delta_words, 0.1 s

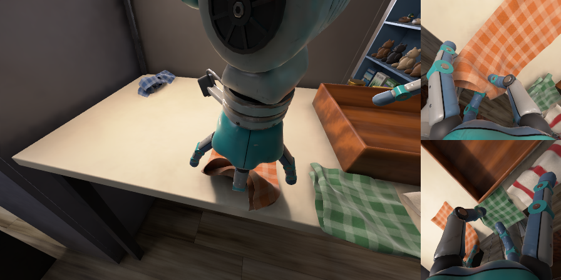R 310 108 172, 7 96 27, -25 28 -93, 26, tips 0 -20 123, 90 0 114, 0 20 123, -96 0 109. L 47 205 170, 4 98 21, 22 -21 95, 0, tips 0 2 122, 75 0 122, 0 -10 120, -76 0 122. Base. Head 14 40. Camera 280, 0 65 76, 100 0 0

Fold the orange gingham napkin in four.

R right 0 close 1t500500500i503500497m500500500r500500500 L right 2 up 15 away 7 tipnear 1t500489493i500500500m500511494 E500500
